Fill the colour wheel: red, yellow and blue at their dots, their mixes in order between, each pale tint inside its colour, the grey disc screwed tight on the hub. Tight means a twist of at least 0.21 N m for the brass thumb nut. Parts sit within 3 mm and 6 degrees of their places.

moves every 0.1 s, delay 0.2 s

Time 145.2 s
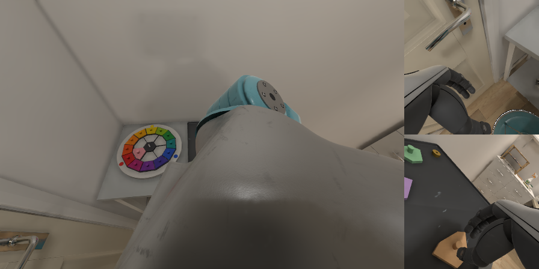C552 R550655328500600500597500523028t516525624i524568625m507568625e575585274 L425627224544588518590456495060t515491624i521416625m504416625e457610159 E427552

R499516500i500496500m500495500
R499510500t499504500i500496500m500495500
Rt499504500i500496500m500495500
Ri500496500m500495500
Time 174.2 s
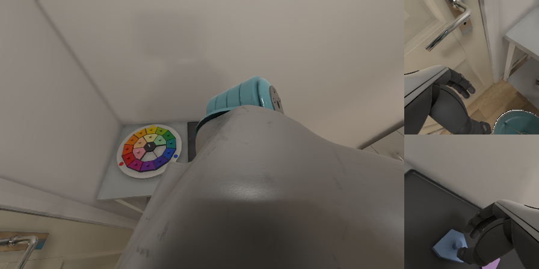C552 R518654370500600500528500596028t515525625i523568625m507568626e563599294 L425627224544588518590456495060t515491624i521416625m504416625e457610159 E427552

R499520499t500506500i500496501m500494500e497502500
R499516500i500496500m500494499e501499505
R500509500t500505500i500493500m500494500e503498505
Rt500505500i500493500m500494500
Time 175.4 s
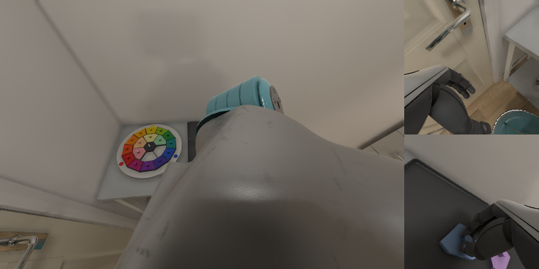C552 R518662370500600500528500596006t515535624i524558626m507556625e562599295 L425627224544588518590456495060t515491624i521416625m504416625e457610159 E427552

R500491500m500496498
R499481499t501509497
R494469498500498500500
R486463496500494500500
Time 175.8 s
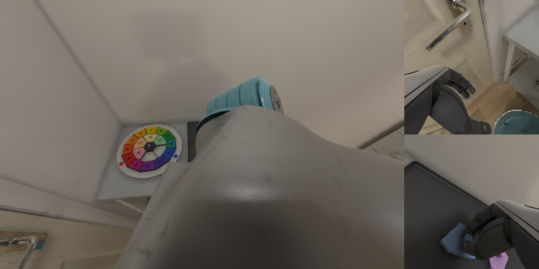C552 R518660370500600500529500596004t515537624i524558625m506555625e563599295 L425627224544588518590456495060t515491624i521416625m504416625e457610159 E427552

R468468491500486500500e504493515
R451477486500478500500
R441488483499473500500
R438496482499471500500
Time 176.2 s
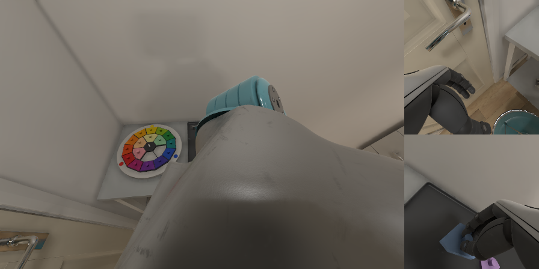C552 R508646367500600501514499599004t516537624i524558625m506555625e565597298 L425627224544588518590456495060t515491624i521416625m504416625e457610160 E427552

R437500482500471500500e482504530
R437500482500472501500
R437500482499472501500
R437500482499471500500
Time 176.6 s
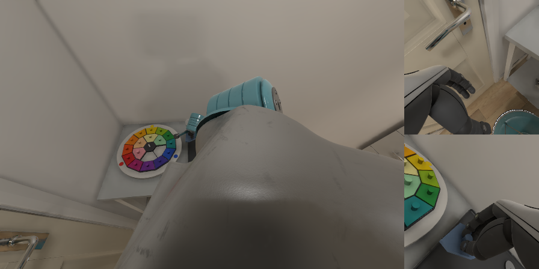C552 R482645360501600501473500596004t516537624i524558625m506555625e559598309 L425627224544588517590456495060t515491624i521416625m504416625e457610159 E427552

R437501482500471501500
R439504483500473501500
R448511485499478501500
R459518489499484501500
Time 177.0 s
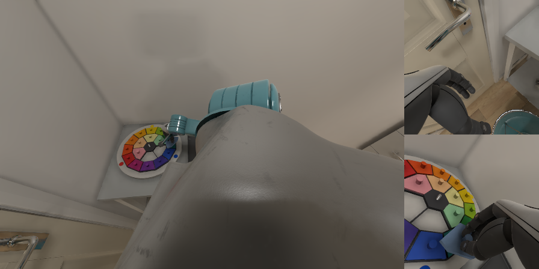C552 R456645352501600501437500577004t516537624i524558625m506555625e546600322 L425627224544588517590456495060t515491624i521416625m504416625e457610159 E427552

R476522493499491501500
R491522497
R499515499t500508498i498493498m500497499
hold
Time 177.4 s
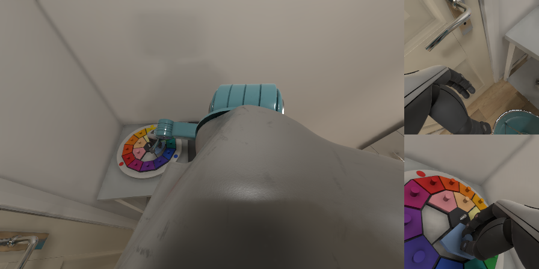C552 R442652348501600500423501563004t516537624i524558625m506555625e534602326 L425627224544588517590456495060t515491624i521416625m504416625e457610159 E427552

hold
hold
R500503501
R500506501
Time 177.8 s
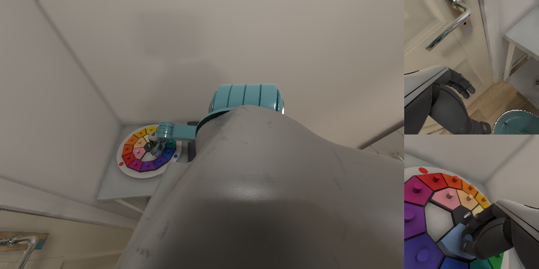C552 R441655348500600500423500563004t515537624i524558626m506555625e533603325 L425627224544588518590456495060t515491624i521416625m504416625e457610159 E427552

R500507501
R500506501
R500506500
R500506500
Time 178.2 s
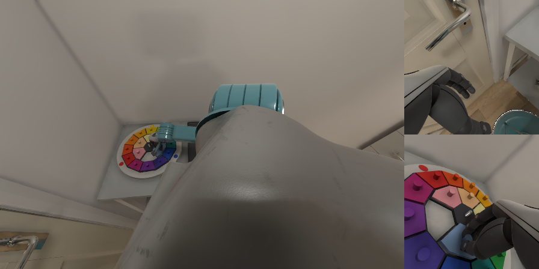C552 R441657348500600500423500563004t515537624i524558626m506555625e533603324 L425627224544588518590456495060t515491624i521416625m504416625e457610159 E427552

Rt500510497m500498499
hold
R500501500
hold
Rt500507497i499495498m500498499
Rt500502499i500498499m500499499
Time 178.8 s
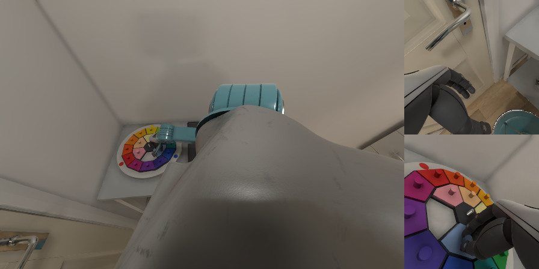C552 R441659349500600500423500564005t515536624i524557625m506555625e533604324 L425627224544588518590456495060t515491624i521416625m504416625e457610159 E427552

Rt500499500i500501500m500501500
Rt500499500i500502500m500502500
Rt500498500i500502500m500502500
Rt500497500i500503500m500503500
Rt500497500i500503500m500503500
Rt500497500i500503500
R500499500t500495500i499505500m500503500
R501489500t500488500i499511500m500509500
R505478501t500491500i500508500e507493509
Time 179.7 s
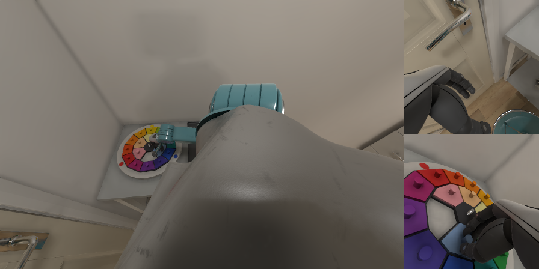C552 R441659348500600500423500563012t515533624i524561625m506560625e533604324 L425627224544588518590456495060t515491624i521416625m504416625e457610159 E427552

R519474505500504500500t500496500i501504500e518490508
R535476509500510500500e529489501
R549485511500519500500i500499500e536492488
R557493513500526499500
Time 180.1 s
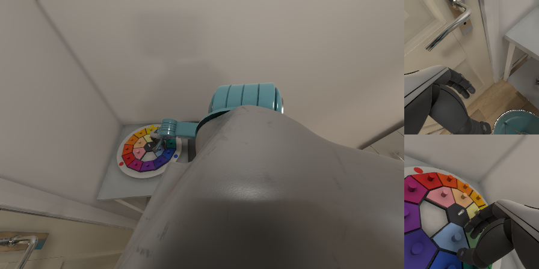C552 R449649350500600500427500568029t515524624i524569625m506568625e540600326 L425627224544588518590456495060t515491624i521416625m504416625e457610159 E427552

R561499514500530499500
R562500515501531499500
R563501515501532499500
R563501515500532500500
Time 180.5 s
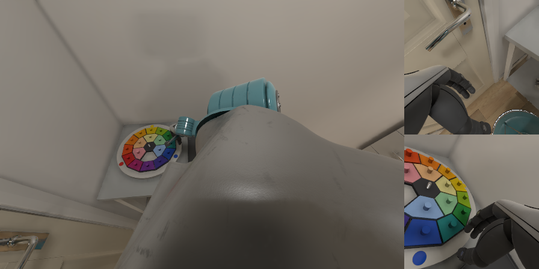C552 R471647355500600500455500589029t515525624i524569625m506568625e552599318 L425627224544588518590456495060t515491624i521416625m504416625e457610159 E427552

R562501515500532500500e518497469
R562501515500532499500e514496473
R563501515500532499500e510497475
R563501515500532499500e506499478
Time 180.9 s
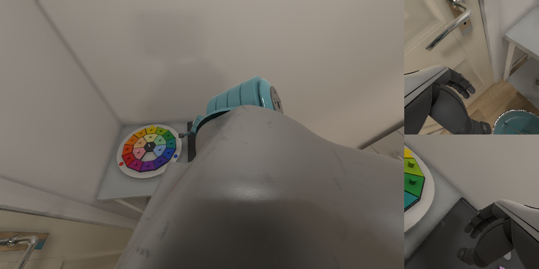C552 R497647361499600500499500600029t515525624i524569625m506568625e562598303 L425627224544588518590456495060t515491624i521416625m504416625e457610159 E427552

R563501514500532499500e504500483
R562502514500531499500e509493494
R558505513500527499500e510491499
R551508512500522499500e506495499
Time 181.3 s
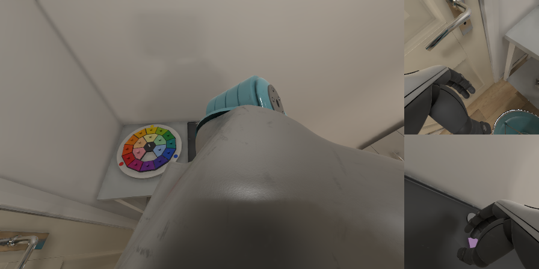C552 R523647367499600500544501590029t515525624i524569625m506568625e565597294 L425627224544588518590456495060t515491624i521416625m504416625e457610159 E427552

R536516508500513499500
R520520505501506500500
R508514502
hold
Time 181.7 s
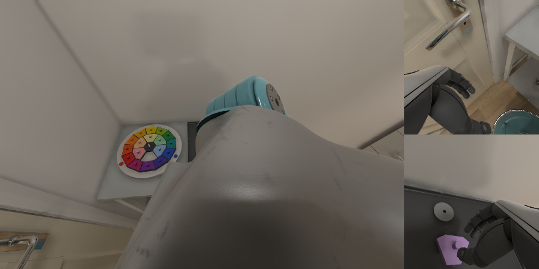C552 R542652372500600500566500575028t515525624i524569625m506568625e568594293 L425627224544588518590456495060t515491624i521416625m504416625e457610159 E427552

R500501500500500499500
hold
R499500500
R499501500
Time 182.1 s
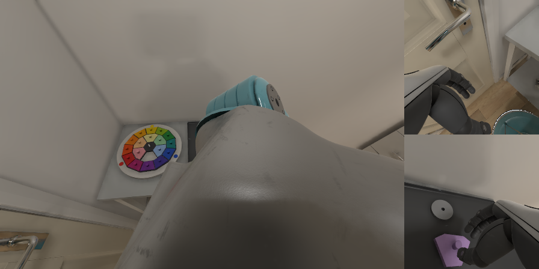C552 R543654372500600500567500575028t515525624i524569625m506568625e567595293 L425627224544588518590456495060t515491624i521416625m504416625e457610159 E427552

R500509500
R500517500t500502500i500498500m500498500
R500519500t500504500i500496500m500496500e499500505
R500516501m500496500e501498506
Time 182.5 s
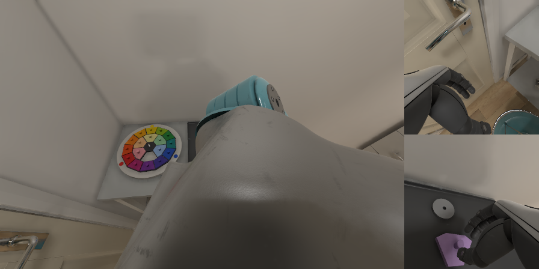C552 R543657372500600500567500575028t515525624i524569625m506568625e567595293 L425627224544588518590456495060t515491624i521416625m504416625e457610159 E427552

R500510501t500504500i500496500m500496500
Rt500503500i500496500m500496500
Rt500503500i500496500m500496500
Rt500503500i500496500m500496500
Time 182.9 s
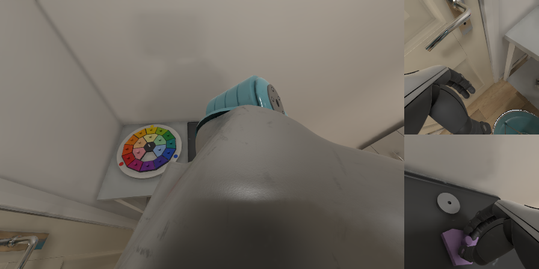C552 R543663372500600500567500575019t515529624i524564625m506563625e566596294 L425627224544588518590456495060t515491624i521416625m504416625e457610159 E427552

Rt500503500i500496500m500496500
Rt500503500i500496500m500496500
Rt500503500i500495500m500496500
Rt500504500i500495500m500495500
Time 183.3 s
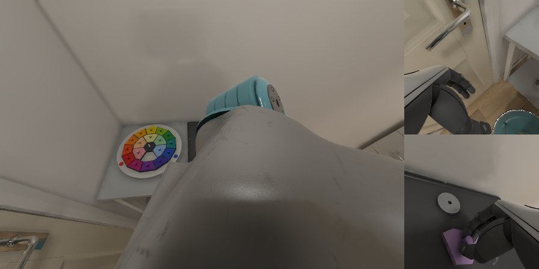C552 R543662372500600500567500575011t515533624i524559625m506559625e566596294 L425627224544588518590456495060t515491624i521416625m504416625e457610159 E427552

Rt500499500i500497500m500501500
Rt500503499i500499499m500499499
Rt501508497i499498498m500498498
R500498500t501511497i499497498m500496498
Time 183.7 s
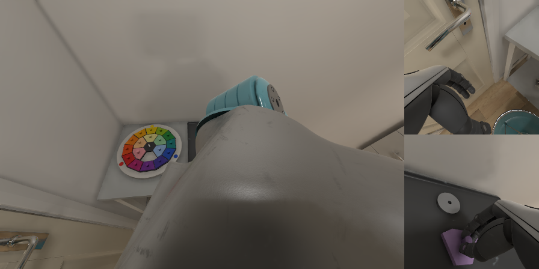C552 R543662372500600500567500575008t515533625i524556626m506556625e566596294 L425627224544588518590456495060t515491624i521416625m504416625e457610159 E427552

R500490500
R499479500i499495499
R492468501m500496499
R482462503m500496498
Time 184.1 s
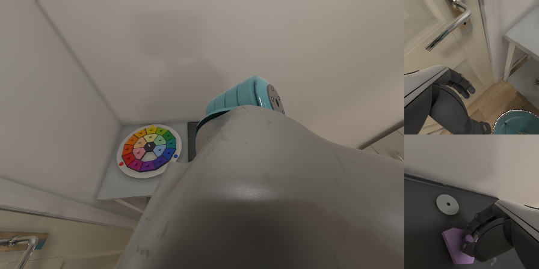C552 R543660372500600500567500575005t516536624i524557625m506556625e567596294 L425627224544588517590456495060t515491624i521416625m504416625e457610159 E427552

R463469509i499495498e489505526
R447479517e474513540
R438489522e461517545
R436496523e454516544
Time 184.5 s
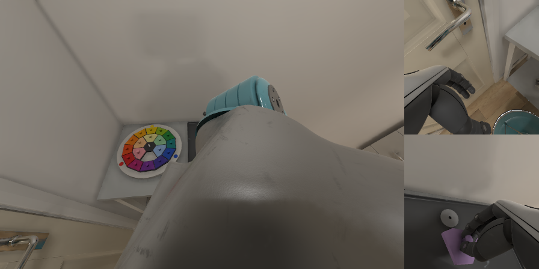C552 R532646375500600501567500575005t516536624i524556625m507556625e566595299 L425627224544588518590456495060t515491624i521416625m504416625e457610160 E427552

R436499522e450512540
R436500520500498500500e449508535
R438499515500491501500e458503527
R444499509500482501500e471499519
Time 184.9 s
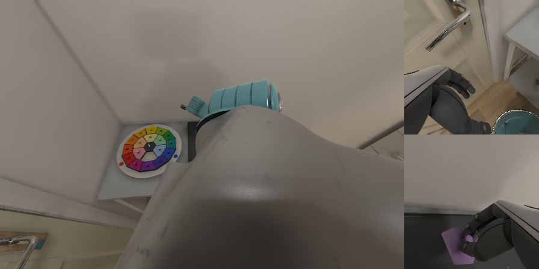C552 R505644384500600500567500575005t516536624i524556625m507556625e548602317 L425627224544588517590456495060t515491624i521416625m504416625e457610159 E427552

R456500503500473501500e492495512
R467500499500468501500e508492508
R475501495500465500500e517490507
R476500494500464501500
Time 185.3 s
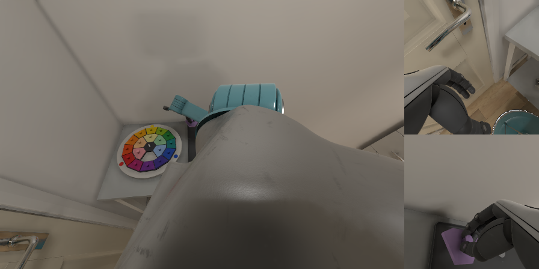C552 R483644388500600500542500591005t516536624i524556625m507556625e535602326 L425627224544588517590456495060t515491624i521416625m504416625e457610159 E427552

R477501492500463501500
R477500490500464501500
R478500488499464501500
R478500486499464501500e514480515
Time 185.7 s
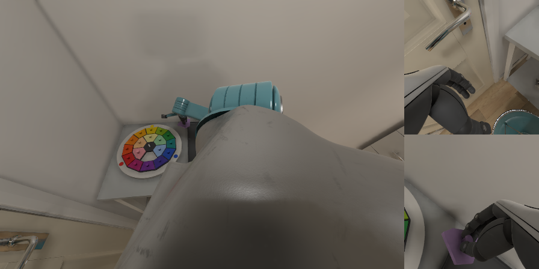C552 R473644385501600501492499600005t516536624i524556625m507556625e541597330 L425627224544588518590456495060t515491624i521416625m504416625e457610159 E427552

R479500485500464501500
R479500483500464501500
R480500481499464500500
R480500480499464500500
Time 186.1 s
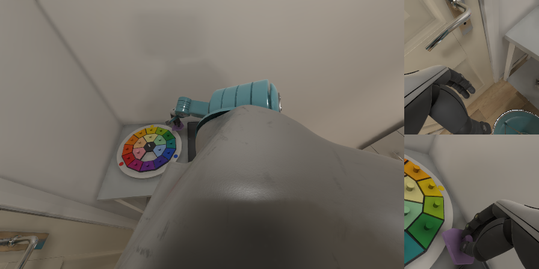C552 R464644380500600501444500583005t516536624i524556625m507556625e546589336 L425627224544588518590456495060t515491624i521416625m504416625e457610159 E427552

R480500479499463501500
R481500477499463501500
R481500475499464501500
R481500475499464501500
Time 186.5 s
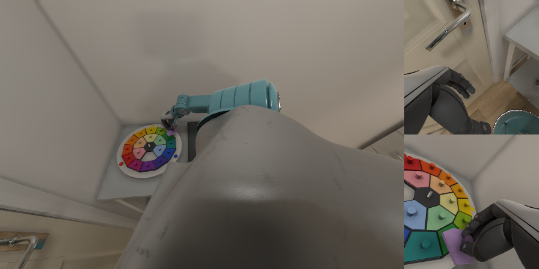C552 R455645372501600500410501543005t516536624i524556625m507556625e546579345 L425627224544588518590456495060t515491624i521416625m504416625e457610159 E427552

R482500475499465501500
R482499475499465500500
R482499474499464500500
R481499473499464501500
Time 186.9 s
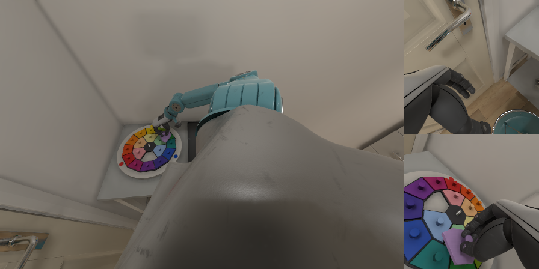C552 R446645361501600501401501487005t516536624i524556625m507556625e535569355 L425627224544588517590456495060t515491624i521416625m504416625e457610159 E427552

R481500473499464501500
R481501473500464501500
R481502474500464500500
R481504476500465500500
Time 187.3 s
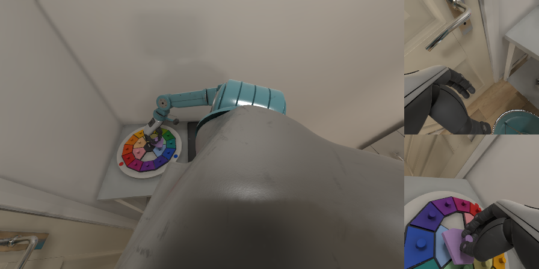C552 R439644351500600500417500445005t516536624i524556625m507556625e526576353 L425627224544588517590456495060t515491624i521416625m504416625e457610159 E427552

R479510477500467500500
R479517478500472500500
R485521485500482500500
R494521494
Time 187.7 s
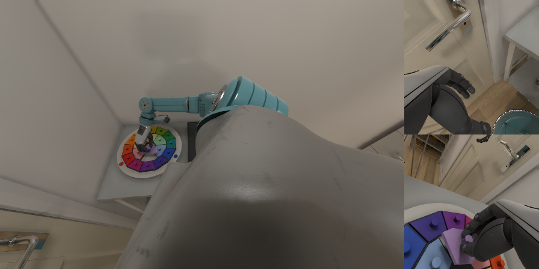C552 R431648341500600500453500412005t516536624i524556625m507556625e508584348 L425627224544588517590456495060t515491624i521416625m504416625e457610159 E427552

R499514499
hold
hold
hold
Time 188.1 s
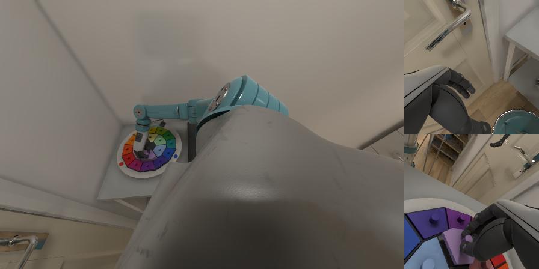C552 R428655338500600500463500407005t516536624i524556625m507556625e498587343 L425627224544588517590456495060t515491624i521416625m504416625e457610159 E427552

R501504501
R501507502
R500507501
R500506501
R500506500
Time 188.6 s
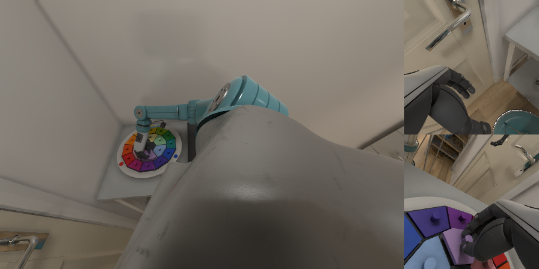C552 R428656338500600500463500407005t516536624i524556625m507556625e498588343 L425627224544588518590456495060t515491624i521416625m504416625e457610159 E427552

R500505500
R500503500m500497499
hold
hold
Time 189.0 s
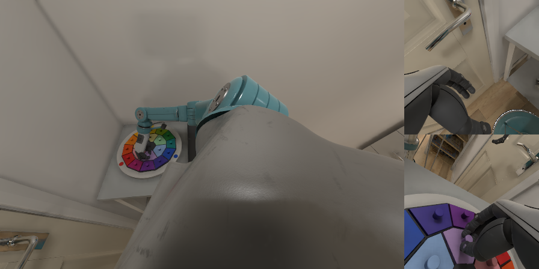C552 R428659338500600500463500407005t516536624i524556625m507556625e497589342 L425627224544588518590456495060t515491624i521416625m504416625e457610159 E427552

Rt501506498i499496499m499498499
Rt500502500i500499500m500499500
Rt500499500i500501500m500501500
Rt500499500i500502500
Rt500498500i500502500m500502500
Rt500497500i500503500m500503500
Rt500497500i500503500m500503500
Rt500497500i500503500
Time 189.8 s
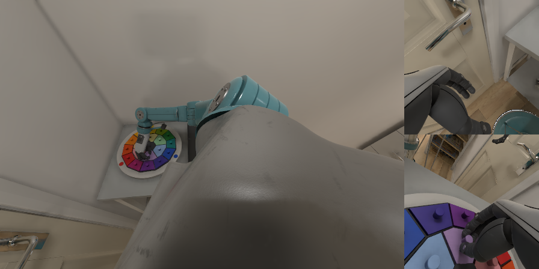C552 R428659338500600500463500407009t515534624i524558625m507558625e497589342 L425627224544588518590456495060t515491624i521416625m504416625e457610159 E427552

Rt500497500i500503500
hold
R500499500t501495500i500505500m500503500
R501489501t501488500i500512500m500510500
R503478504t500485500i500515500m500515500
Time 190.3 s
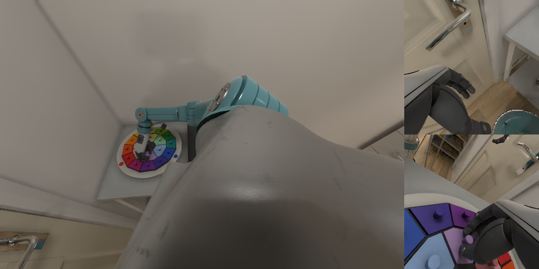C552 R428659338500600500463500407015t515531624i524562625m507560625e497589342 L425627224544588518590456495060t515491624i521416625m504416625e457610159 E427552

R513473514500503500500t499483500i500516500m500518500
R524476526500507500500t499483500i500516500m500518500
R532485539500514500500t500483500i500516500m500518500
R536493547499521500500t500486500i500514500m500515500
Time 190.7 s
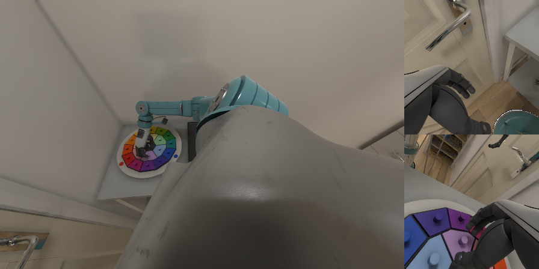C552 R432650342500600500460500408049t515514624i524579625m507578625e502586346 L425627224544588518590456495060t515491624i521416625m504416625e457610160 E427552

R538498551499525500500t500492500
R539500551500526500500
R541500549500526500500e537478508
R544500546500527500500
